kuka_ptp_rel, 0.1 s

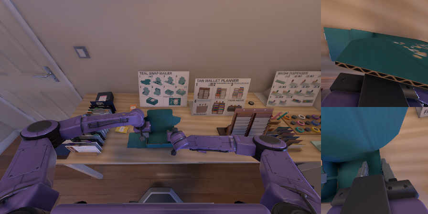R joints 63 40 81 116 -140 -83 115, 488 -77 59, 66 8 -74, 7 -100 -4, 41. L joints 80 39 78 103 -78 -74 88, 466 90 63, 3 -19 -98, 3 -98 19, 0. Torso joints 799. Base. Head 0 48. Camera 122 1 715, 67 0 -74, 0 -100 0

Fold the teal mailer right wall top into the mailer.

R: PTP_REL {A1 -0.26, A2 -0.08, A3 0.15, A4 -0.37, A5 0.22, A6 -0.05, A7 -0.03}
R: GRIP(31.0)
L: PTP_REL {A1 0.00, A2 -0.04, A3 0.01, A4 -0.06, A5 0.04, A6 -0.02, A7 -0.02}
L: GRIP(0.4)
